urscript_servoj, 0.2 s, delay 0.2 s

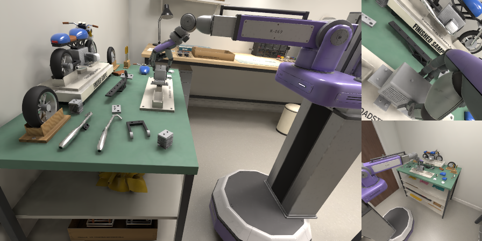R joints 14 88 72 10 -53 -19, 695 -124 982, 0 -2 -100, 100 2 0, 43, tips 16 18 122, 23 77 123, 6 76 123, -8 29 64, -17 31 56. Torso joints 701. Base. Camera 686 768 1201, -11 -87 -48, -99 7 11
servoj([0.2499, 1.5398, 0.072, 0.1779, -0.9182, -0.3363])
rq_move(138)
set_thumb([0.016, 0.018, 0.122])
set_index([0.023, 0.077, 0.123])
set_middle([0.006, 0.076, 0.123])
set_ring([-0.008, 0.029, 0.064])
set_little([-0.017, 0.031, 0.056])
set_torso([0.701])
set_base([0.000, 0.000, 0.0000])

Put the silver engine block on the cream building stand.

servoj([0.2472, 1.5280, 0.072, 0.1681, -0.9048, -0.3351])
rq_move(178)
set_thumb([0.016, 0.038, 0.117])
set_index([0.023, 0.072, 0.123])
set_middle([0.006, 0.060, 0.119])
set_ring([-0.009, 0.029, 0.063])
set_little([-0.016, 0.031, 0.056])
set_base([0.000, 0.000, 0.0001])
